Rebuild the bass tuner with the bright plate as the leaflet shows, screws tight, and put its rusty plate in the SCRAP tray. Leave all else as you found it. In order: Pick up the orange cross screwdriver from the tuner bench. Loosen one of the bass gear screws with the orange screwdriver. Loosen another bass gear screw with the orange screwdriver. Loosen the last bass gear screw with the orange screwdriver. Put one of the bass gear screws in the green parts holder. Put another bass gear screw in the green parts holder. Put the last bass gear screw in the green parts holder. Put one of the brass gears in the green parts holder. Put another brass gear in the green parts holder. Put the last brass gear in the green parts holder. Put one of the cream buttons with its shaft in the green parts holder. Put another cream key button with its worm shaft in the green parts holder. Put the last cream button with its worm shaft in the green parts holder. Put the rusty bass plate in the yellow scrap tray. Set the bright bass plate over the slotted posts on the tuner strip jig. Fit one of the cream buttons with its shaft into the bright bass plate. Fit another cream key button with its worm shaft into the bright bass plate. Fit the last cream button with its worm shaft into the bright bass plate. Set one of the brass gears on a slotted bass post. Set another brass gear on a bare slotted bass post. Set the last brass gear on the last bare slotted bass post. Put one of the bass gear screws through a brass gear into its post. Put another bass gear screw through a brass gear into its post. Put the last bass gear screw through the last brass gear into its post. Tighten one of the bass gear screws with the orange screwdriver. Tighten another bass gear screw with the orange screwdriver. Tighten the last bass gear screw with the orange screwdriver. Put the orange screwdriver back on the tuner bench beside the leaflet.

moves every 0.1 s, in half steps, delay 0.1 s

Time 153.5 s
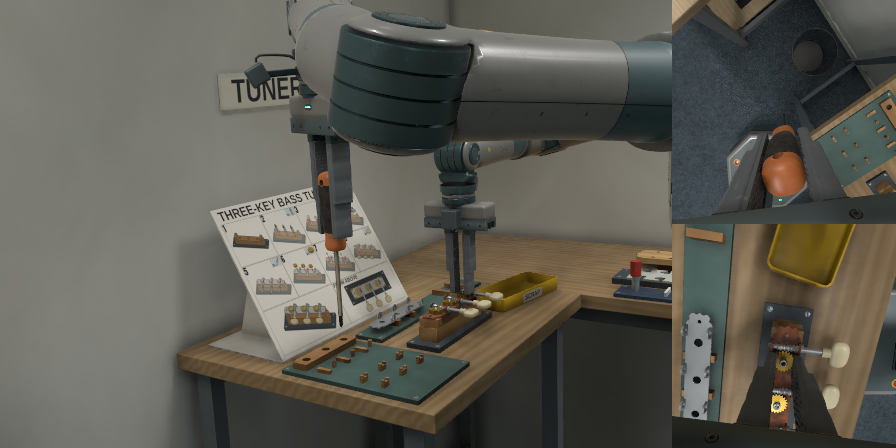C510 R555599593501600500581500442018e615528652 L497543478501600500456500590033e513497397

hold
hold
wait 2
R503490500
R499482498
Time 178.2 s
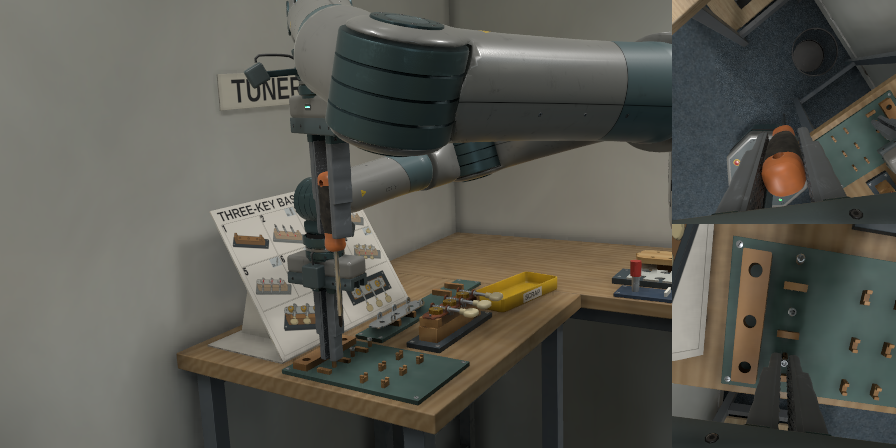C510 R491609541500600501581500442008e561530589 L496543478501600500456500590033e513496397

R503492500511500492500
R503496500518500487500
R503498500523500484500
R502498503523500484500
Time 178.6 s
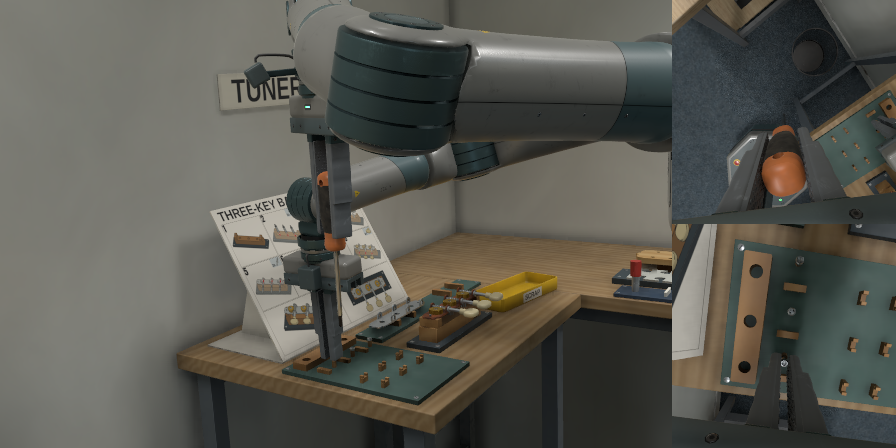C510 R491608541505600506581500442008e559529584 L496543478501600500456500590033e513496397

R502498503521500488500
R504498502514500492500
R504502502
hold
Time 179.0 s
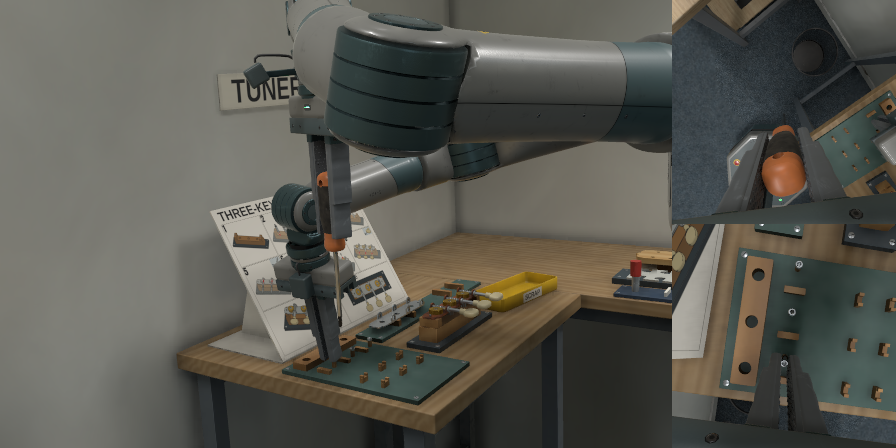C510 R491609541512598517581500442008e556527572 L496543478501600500456500590033e513496397

R503502500
R503500498
R502500496497500502500
R503502498489500508500
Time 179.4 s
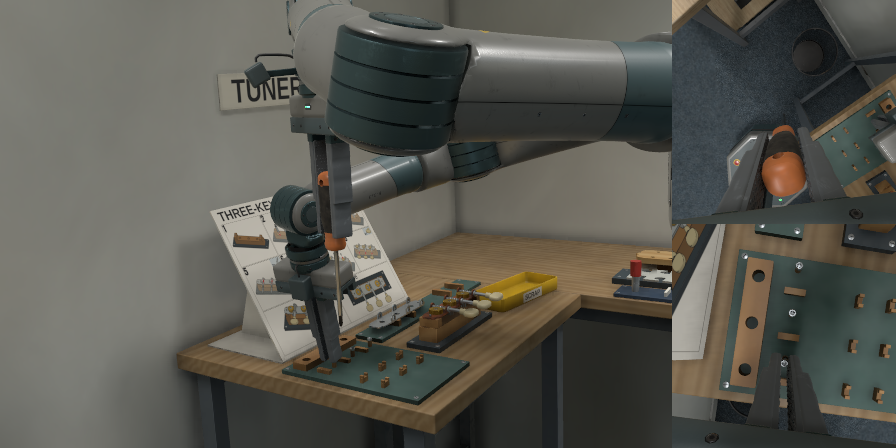C510 R491609541513598518581500442008e556527570 L497543478501600500456500590033e513496398

R503502500480500514500
R505502504474500518500
R506502505472500519500
R506504505479500515500
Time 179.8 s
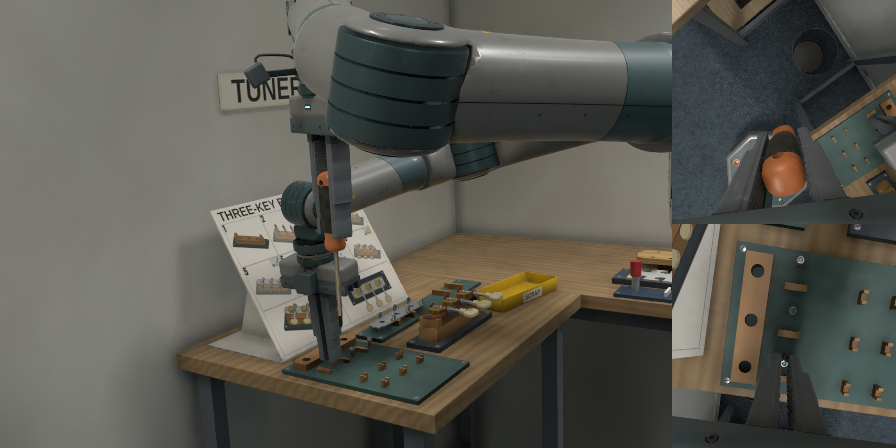C510 R491609541505600508582500442008e558528579 L497543478501600500456500590033e513496397

hold
hold
hold
hold
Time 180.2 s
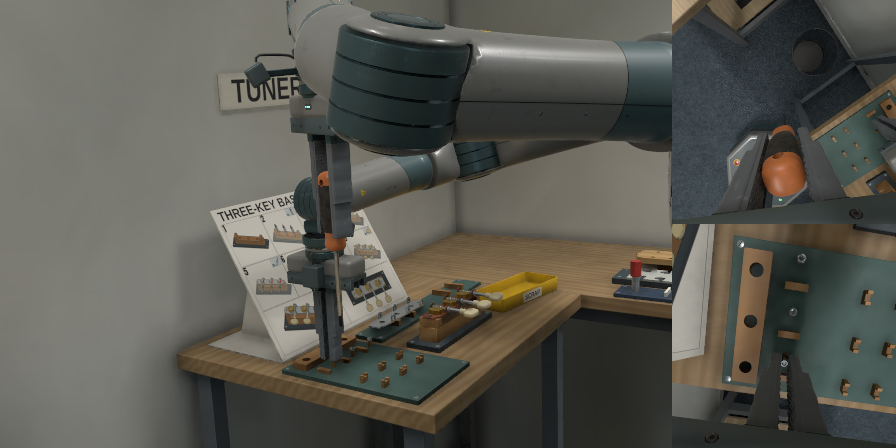C510 R491609541500600501582500442008e561530589 L497543478501600500456500590033e513496397

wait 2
R504498499
R504492499
R504492499505500497500
R504492499511500492500
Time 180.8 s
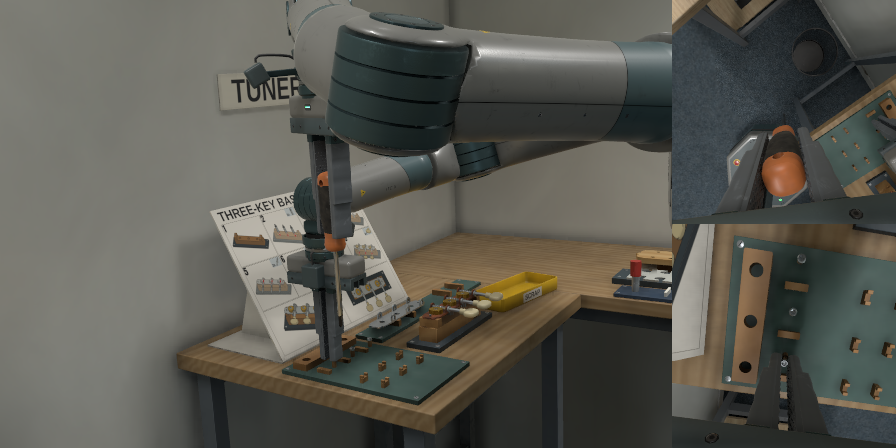C510 R491609541500600501582500442008e561530589 L496543478501600500456500590033e513497397

R504494499518500487500
R504498499523500484500
R506498501523500484500
R506498501520500486500
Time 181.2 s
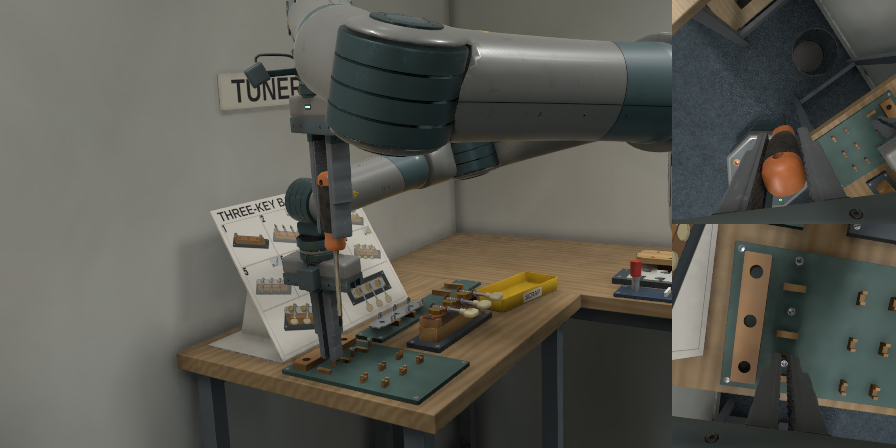C510 R491608541506599508582500442008e558528581 L497543478501600500456500590033e513496397

R505500504
R505502504508500497500
R504504502
hold
